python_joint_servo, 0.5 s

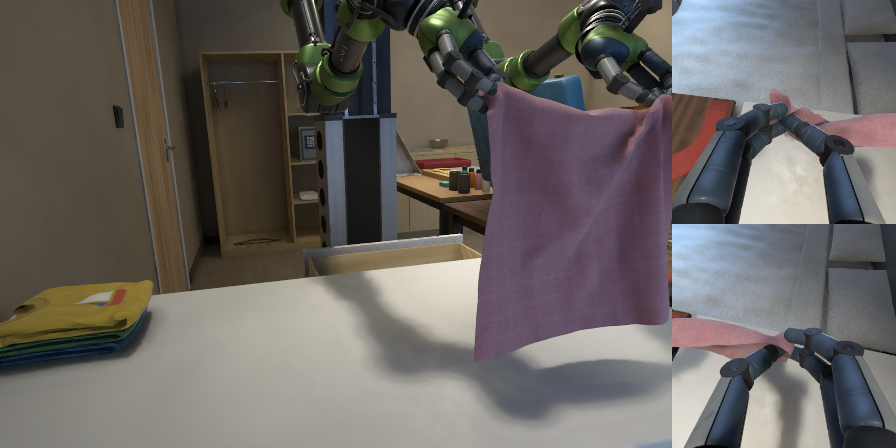R joints 3 30 86 42 -83 66, 785 -176 1169, 73 1 -68, 14 -98 13, 0, tips 0 0 144, 12 9 142, -12 6 147. L joints -6 33 78 43 -69 72, 807 75 1153, 73 -7 -68, -9 -100 0, 0, tips 0 6 144, 12 -5 146, -12 -3 147. Torso joints 778. Base. Camera 1226 -517 1149, -92 30 -24, 32 95 -4
right.servo_j([0.049, 0.532, 1.496, 0.733, -1.440, 1.156])
right.gripper.move(0.000)
right.move_thumb(0.000, 0.000, 0.144)
right.move_index(0.012, 0.009, 0.142)
right.move_middle(-0.012, 0.006, 0.147)
left.servo_j([-0.106, 0.568, 1.355, 0.747, -1.199, 1.265])
left.gripper.move(0.000)
left.move_thumb(0.000, 0.006, 0.144)
left.move_index(0.012, -0.005, 0.146)
left.move_middle(-0.012, -0.003, 0.147)
torso.move(0.778)
base.move(0.000, 0.000, 0.000)

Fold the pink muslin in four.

right.servo_j([0.055, 0.428, 1.480, 0.754, -1.348, 1.064])
right.move_thumb(0.000, 0.019, 0.133)
right.move_index(0.012, -0.004, 0.134)
right.move_middle(-0.012, -0.015, 0.136)
left.servo_j([-0.108, 0.478, 1.327, 0.780, -1.110, 1.172])
left.move_thumb(0.000, -0.017, 0.131)
left.move_index(0.012, 0.013, 0.136)
left.move_middle(-0.012, 0.017, 0.136)
